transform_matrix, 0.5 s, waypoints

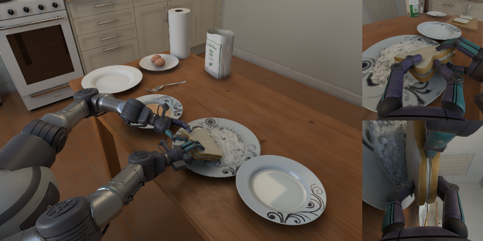R 425 240 66, 79 59 -18, 15 10 98, 12, tips 0 -12 95, 8 11 96, -8 11 96. L 386 291 83, 94 -17 -28, -19 -98 -4, 22, tips 0 21 96, 8 -6 96, -8 -18 98. Camera 451 -275 559, -11 79 -60, 99 13 -2
right matrix: -0.601 0.149 0.786 0.425 0.800 0.097 0.593 0.240 0.012 0.984 -0.178 0.066; gripper: 0.012; thumb: 0.000 -0.012 0.095; index: 0.008 0.011 0.096; middle: -0.008 0.011 0.096
left matrix: 0.265 -0.192 0.945 0.386 -0.092 -0.981 -0.174 0.291 0.960 -0.041 -0.278 0.083; gripper: 0.022; thumb: 0.000 0.021 0.096; index: 0.008 -0.006 0.096; middle: -0.008 -0.018 0.098

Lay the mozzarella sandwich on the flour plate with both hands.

right matrix: -0.601 0.149 0.785 0.425 0.799 0.097 0.593 0.240 0.012 0.984 -0.178 0.067; gripper: 0.029; thumb: 0.000 -0.023 0.096; index: 0.008 0.022 0.097; middle: -0.008 0.023 0.097
left matrix: 0.265 -0.192 0.945 0.386 -0.092 -0.981 -0.174 0.291 0.960 -0.041 -0.277 0.082; gripper: 0.007; thumb: 0.000 0.018 0.096; middle: -0.008 -0.012 0.096
